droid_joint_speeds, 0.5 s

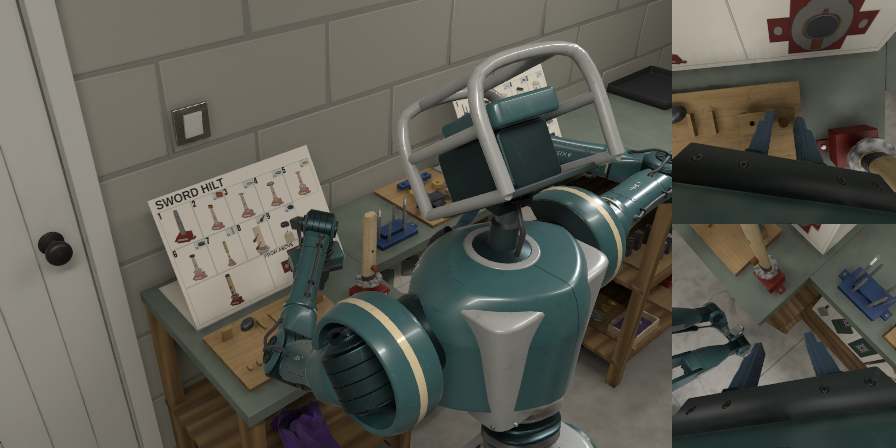R joints 100 93 -99 116 -73 68 -38, 390 -352 1007, 25 40 -88, 86 -51 0, 55. L joints 49 -7 -47 72 23 -94 -151, 540 -58 878, 29 -10 -95, -34 -94 -1, 28. Torso joints 411. Base. Camera -384 627 1791, 65 -53 -55, -64 -77 -1

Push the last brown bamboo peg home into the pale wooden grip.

[0.00, 0.00, 0.00, 0.00, 0.00, 0.00, 0.00, 0.50, 0.00, 0.00, 0.00, 0.00, 0.01, 0.00, -0.02, 1.00, 0.000, 0.000, 0.000, 0.000]
